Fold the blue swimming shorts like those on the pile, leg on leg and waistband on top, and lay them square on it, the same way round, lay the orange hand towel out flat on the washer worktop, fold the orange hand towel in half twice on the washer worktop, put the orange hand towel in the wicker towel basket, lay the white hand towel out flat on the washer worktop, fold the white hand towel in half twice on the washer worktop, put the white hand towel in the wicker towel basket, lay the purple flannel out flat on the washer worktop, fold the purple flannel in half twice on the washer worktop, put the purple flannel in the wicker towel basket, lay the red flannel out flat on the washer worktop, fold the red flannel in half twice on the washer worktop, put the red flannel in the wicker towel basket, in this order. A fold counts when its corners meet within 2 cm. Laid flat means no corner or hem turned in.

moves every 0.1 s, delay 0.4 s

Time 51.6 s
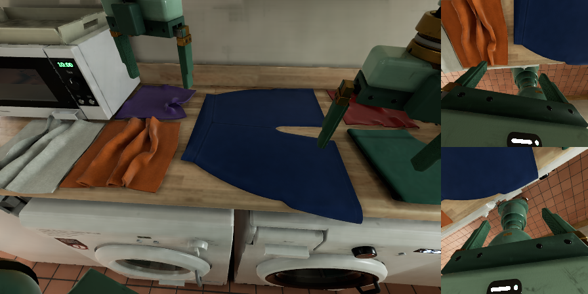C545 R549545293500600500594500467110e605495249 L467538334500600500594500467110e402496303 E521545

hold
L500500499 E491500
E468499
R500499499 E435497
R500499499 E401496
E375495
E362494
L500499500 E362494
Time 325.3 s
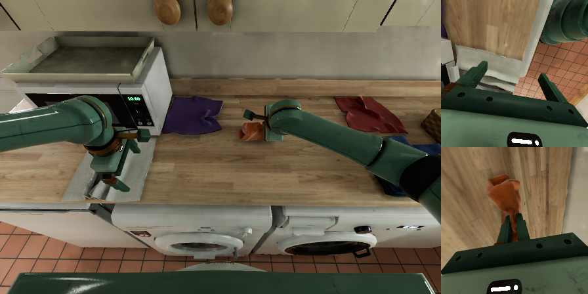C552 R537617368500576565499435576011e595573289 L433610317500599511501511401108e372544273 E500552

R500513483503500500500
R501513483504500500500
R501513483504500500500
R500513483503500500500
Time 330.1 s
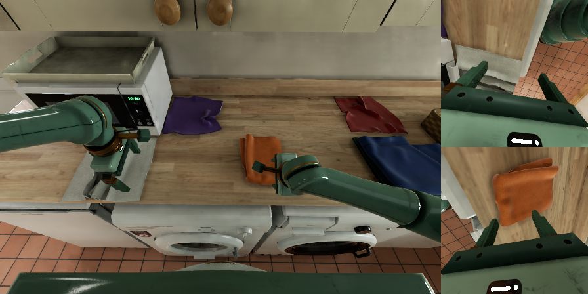C552 R542627330500587548498452587071e607580273 L433610317500599511501511401108e372544274 E500552

R508507536485500500507
R507508536485500500500
R506509534486500500500
R503511529490501500500
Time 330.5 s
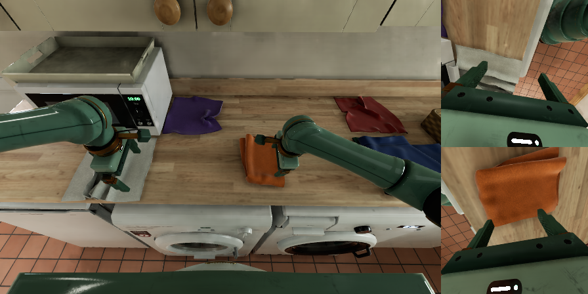C552 R546630345500597526498474597093e600576284 L433610317500599511501511401108e372544273 E500552

R501513523493501500500
R500513517495500499500
R500510512497500499500
R500505507
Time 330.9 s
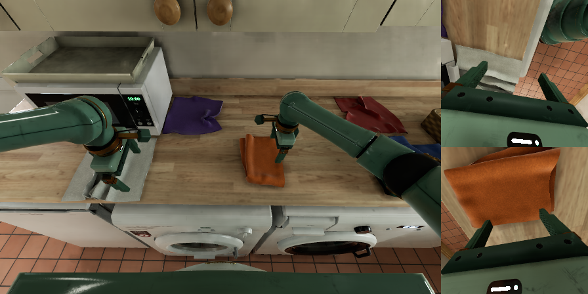C552 R548634360500600505499495600100e585573295 L433610317500599511501511401108e372544273 E500552

R501502502
hold
hold
hold
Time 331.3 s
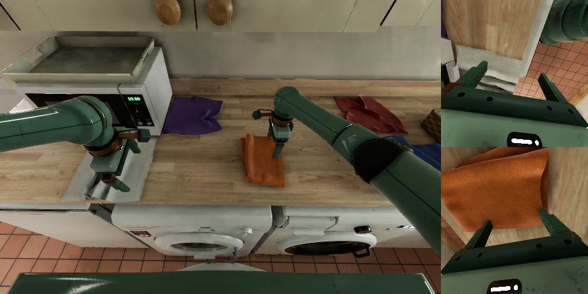C552 R548638365500600499499501600100e574571300 L433610317500599511501511401108e372544273 E500552

hold
hold
R500500499
hold
hold
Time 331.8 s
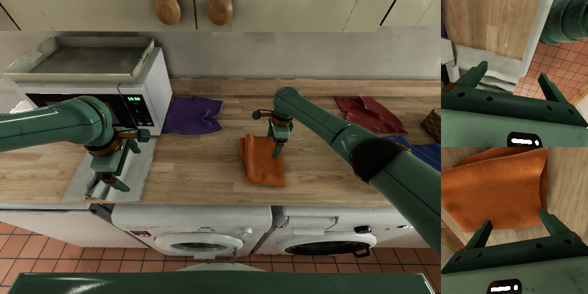C552 R548638366500600500499500600100e574571300 L433610317500599511501511401108e372544273 E500552

hold
R495500499
R490500499
R486500499
R484500498
R483500498
R484500498
R486501499
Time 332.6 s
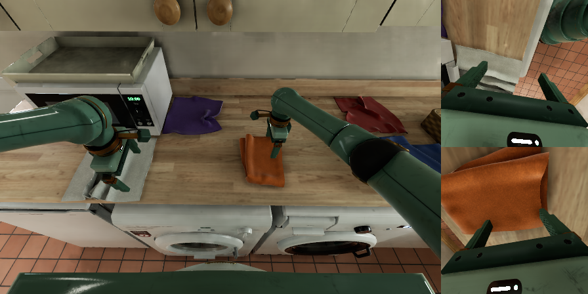C552 R545638365500600500499500600100e572571300 L433610317500599511501511401108e372544273 E500552

R487501499
R488502499
R488504498
R490508498
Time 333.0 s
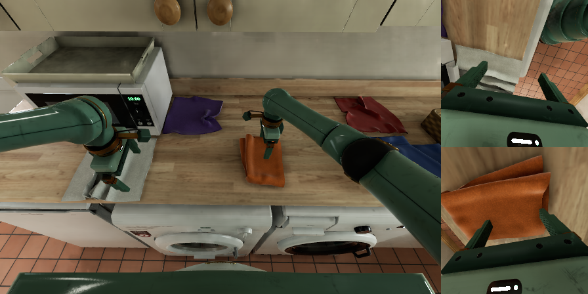C552 R538639365500600500499500600100e568572301 L433610317500599511501511401108e372544273 E500552

R492512498
R492512499
R491510500
R489506502
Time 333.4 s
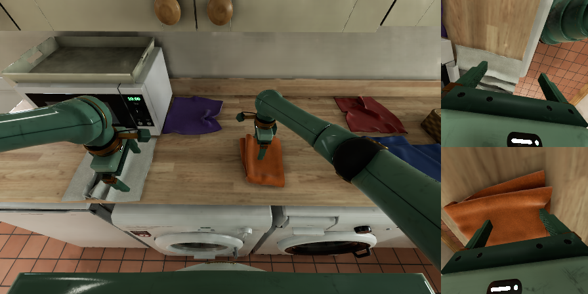C552 R533640364500600499499501600100e564572301 L433610317500599511501511401108e372544273 E500552

R486503503
R486501504
R489501503
R492501502
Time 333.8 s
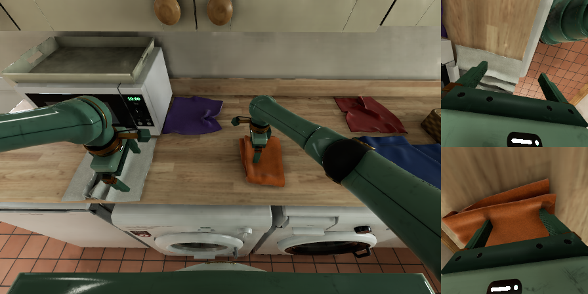C552 R529645364500600499499501600100e558572301 L433610317500599511501511401108e372544273 E500552

R494501501
hold
R499500500
hold
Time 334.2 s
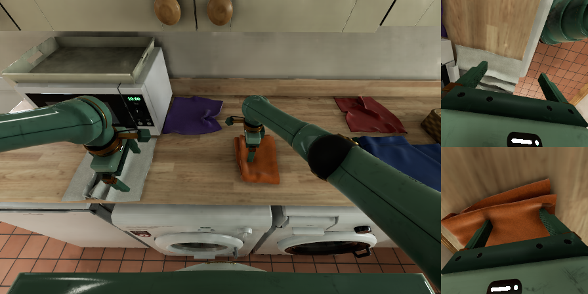C552 R524646366500600500499500600100e550570302 L433610317500599511501511401108e372544274 E500552

hold
R500493499500495500497
R501485498500491500492
R502483497500487500500
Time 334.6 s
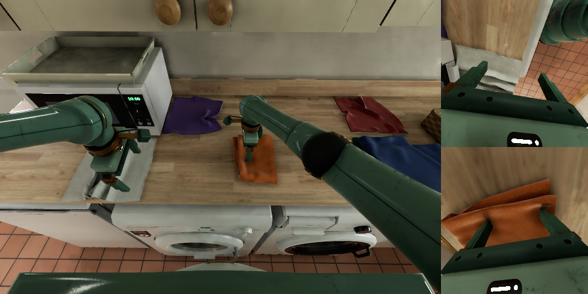C552 R523646366500600500499500600100e548569302 L433610317500599511501511401108e372544274 E500552

R502485497500485501500
R500490497499484501500
R499495498499483500494
R499496498500483500500
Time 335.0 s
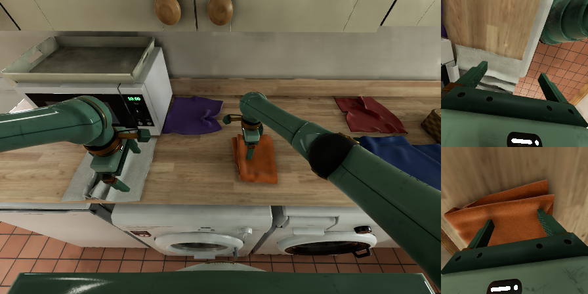C552 R523641365501600500487500599092e554570302 L433610317500599510501510401108e372544273 E500552

R500496498500484500496
R501497498500484500500
R499497498500484500497
R499498498500484500500
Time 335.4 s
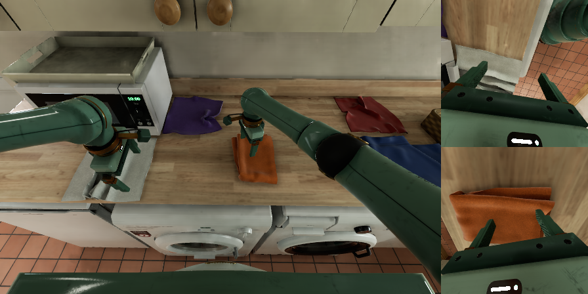C552 R523638365500600500463500593086e557570302 L433610317500599511501511401108e372544273 E500552

R499498498499483501496
R499498498499483501500e504497502
R500497498500484500496
R500497499500484500500
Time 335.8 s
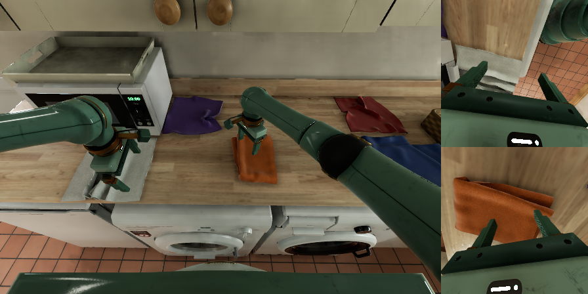C552 R523637364501600500445500583079e558570302 L433610317500599511501511401108e372544273 E500552

R499498499500484500496
R499498498500484500500
R499499498500484501497
R499499499500483501500
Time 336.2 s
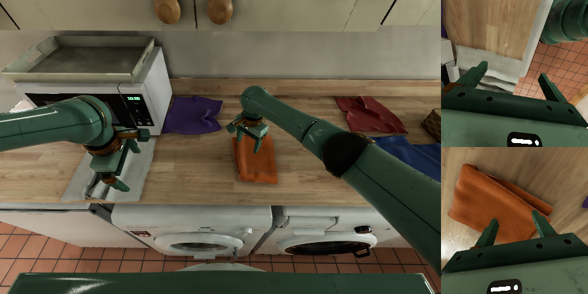C552 R523635363501600499424501564071e559569303 L433610317500599511501511401108e372544273 E500552

R499499499500483500496
R499498499500484500500
R499499499500484500496
R499499500500484500500
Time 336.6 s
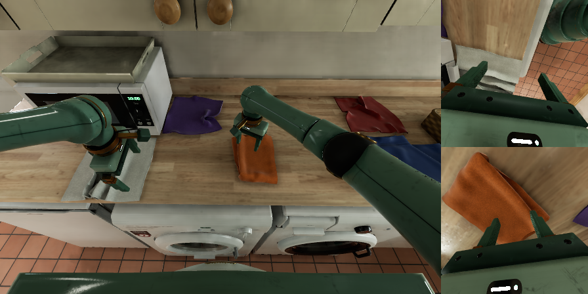C552 R522635363500600500410500544064e560570303 L433610317500599511501511401108e372544273 E500552

R498499500500484501497
R499499500500486501500
R499500500500488500500
R499500500500491500500
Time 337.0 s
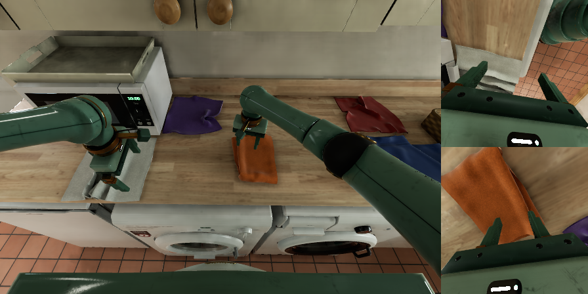C552 R522635362501600500402501520056e560570303 L433610317500599511501511401108e372544273 E500552

R499499500500494500500
R501499499500497500500
hold
hold
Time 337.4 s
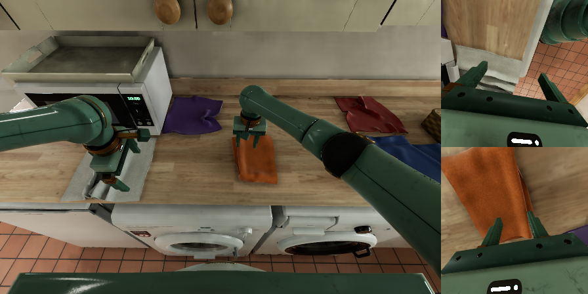C552 R521635363500600500400500502053e559570303 L433610317500599511501511401108e372544273 E500552

hold
hold
hold
R500499500
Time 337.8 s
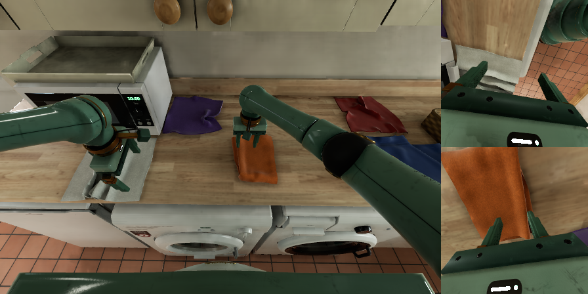C552 R521635363501600500400501499053e559570303 L433610317500599511501511401108e372544273 E500552

Re503503502 Le500500502
Re505507503 L500499500e499502502
Re506509503 Le499506501
R500498500e506509503 L500498500e499507501
Re506511504 Le499508501
R500499500e506512504 L500499499e499509502
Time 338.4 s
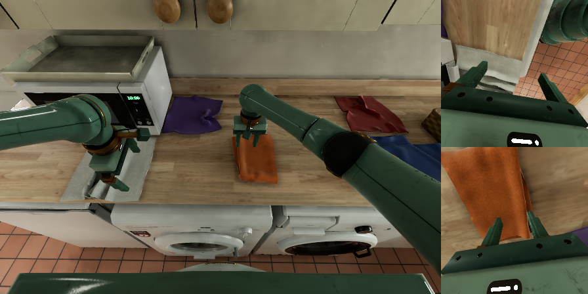C552 R521633362501600500400501499053e561569303 L433608317500599511501511401108e372542273 E500552

Re507512505 Le499510502
Re507513506 Le499511502
R500499500e507514506 Le499511502
Re507513507 Le499511503
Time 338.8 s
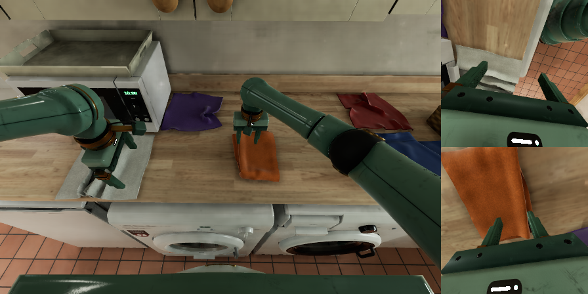C552 R521626361501600500400501499053e563567303 L433601315500599511501511401108e371539273 E500552

Re507514507 Le499512503
Re507514507 Le499512503
Re506513507 Le499512504
Re506511507 Le500512504
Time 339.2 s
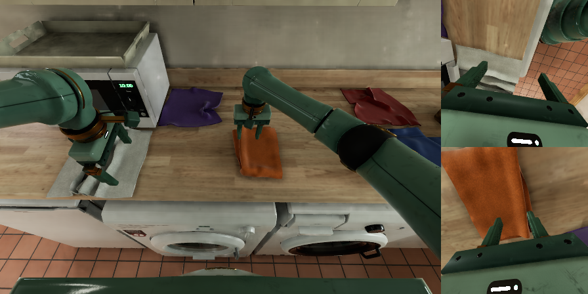C552 R521618360501600500400501499053e566564303 L433594314500599511501511401108e370535271 E500552

R500500500e505510507 Le500512504
Re505510507 Le500511504
Re505510508 L500500499e500510504
Re505510508 Le500511504
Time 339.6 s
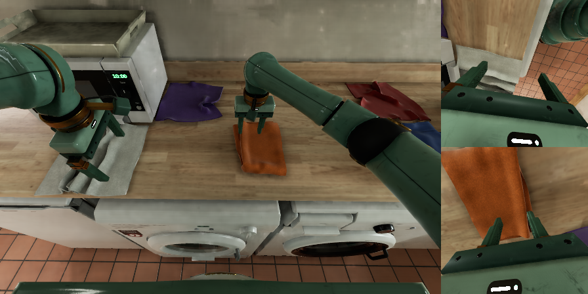C552 R521608356501600500400501499053e570561304 L433583311500599511501511401108e370531270 E500552

Re505509508 Le500511504
R500499501e504507507 Le501509504
R500500500e503506506 Le501508504
Re503505505 Le501507503
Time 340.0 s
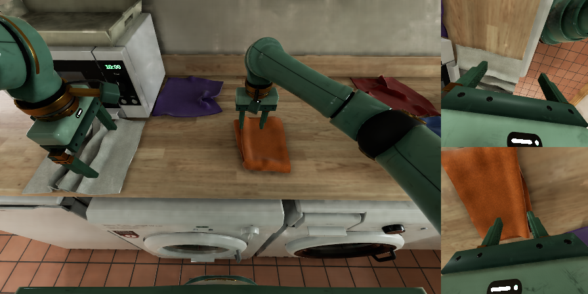C552 R521599354501600500400501499053e572556305 L433574308500599511501511401108e369527268 E500552

Re502504504 L500501499e501506503
Re501503503 Le501504502
R500500500 L500501500
R500501500e501502501 Le501502502
